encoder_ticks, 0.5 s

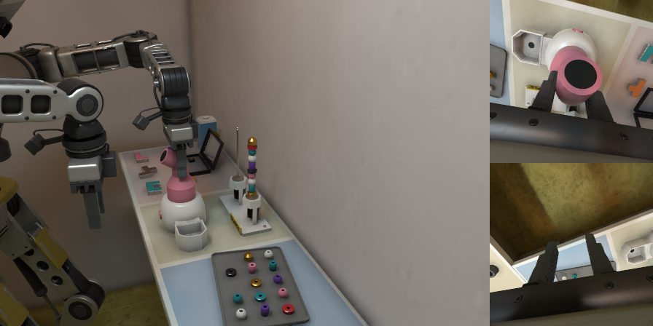R joints -41 126 45 114 -67 78 -148, 390 -262 1002, 0 0 -100, -25 97 0, 40. L joints 98 16 -97 82 -82 87 -91, 475 30 952, 0 0 -100, -40 92 0, 37. Torso joints 379. Camera 704 -945 1438, -7 90 -43, 100 8 0
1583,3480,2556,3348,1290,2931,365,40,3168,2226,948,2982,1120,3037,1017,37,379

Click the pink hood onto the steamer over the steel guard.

1585,3480,2556,3348,1291,2932,365,40,3170,2225,950,2982,1123,3041,1017,27,379
